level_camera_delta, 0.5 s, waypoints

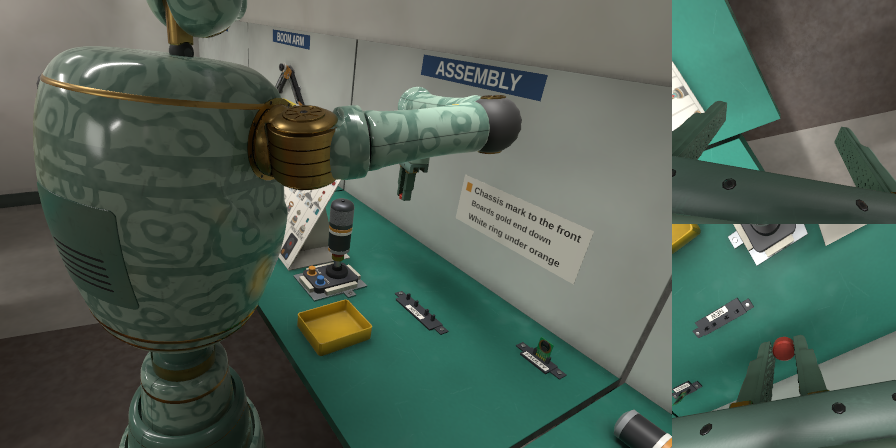R 198 378 977, 0 100 0, -25 0 97, 21. L -414 443 1222, -1 100 0, -100 -1 9, 110. Base. Camera 623, 3 44 90, 100 -8 0

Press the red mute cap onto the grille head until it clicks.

R428457486500457500489 L500500500 B500500500
